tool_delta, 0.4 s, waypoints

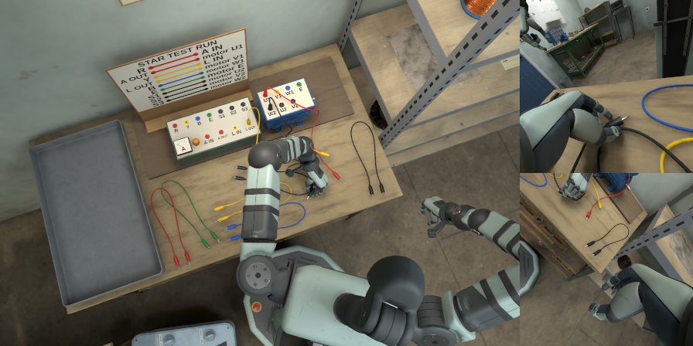R 527 1297 172, 8 94 -32, -26 33 91, 17, tips 13 19 104, 12 60 105, 6 36 62, -8 34 55. L 182 1433 281, -20 91 -36, -87 0 49, 8, tips 13 -25 105, 13 -55 105, 6 -37 58, -9 -35 51. Base. Camera 2268, 0 97 24, 100 0 0

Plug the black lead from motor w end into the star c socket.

R500500500t500500500i500500500m500500500r500501500 L499499501500500500502t500502500i499500500m500501504r500501504 B500500500
